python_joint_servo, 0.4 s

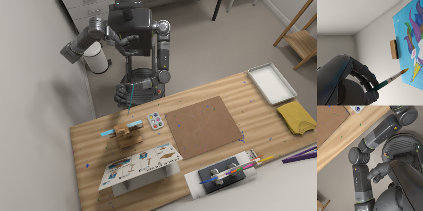R joints 114 15 -51 87 -56 98 -33, 350 75 442, -47 84 -28, 26 -18 -95, 72, tips 15 3 124, 24 90 126, 6 90 125, -10 41 66, -21 40 59. L joints 67 3 -67 79 -78 -81 22, 630 43 302, 53 78 34, -42 58 -69, 4, tips 15 -37 125, 24 -56 126, 6 -57 125, -10 -43 56, -22 -42 51. Torso joints 198. Base. Camera 1044 214 1145, -43 -1 -90, -2 100 -1
right.servo_j([1.983, 0.263, -0.894, 1.512, -0.986, 1.712, -0.583])
right.gripper.move(0.072)
right.move_thumb(0.015, 0.003, 0.124)
right.move_index(0.024, 0.090, 0.126)
right.move_middle(0.006, 0.090, 0.125)
right.move_ring(-0.010, 0.041, 0.066)
right.move_little(-0.021, 0.040, 0.059)
left.servo_j([1.161, 0.054, -1.175, 1.384, -1.364, -1.408, 0.382])
left.gripper.move(0.004)
left.move_thumb(0.015, -0.037, 0.125)
left.move_index(0.024, -0.056, 0.126)
left.move_middle(0.006, -0.057, 0.125)
left.move_ring(-0.010, -0.043, 0.056)
left.move_little(-0.022, -0.042, 0.051)
torso.move(0.198)
base.move(0.000, 0.000, 0.000)

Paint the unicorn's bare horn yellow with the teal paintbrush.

right.servo_j([1.971, 0.275, -0.890, 1.540, -0.987, 1.700, -0.576])
right.gripper.move(0.073)
right.move_thumb(0.015, 0.002, 0.124)
right.move_middle(0.006, 0.091, 0.125)
left.servo_j([1.230, 0.066, -1.207, 1.195, -1.472, -1.372, 0.586])
left.gripper.move(0.000)
left.move_thumb(0.016, -0.047, 0.122)
left.move_index(0.023, -0.052, 0.124)
left.move_middle(0.006, -0.053, 0.124)
left.move_ring(-0.010, -0.042, 0.056)
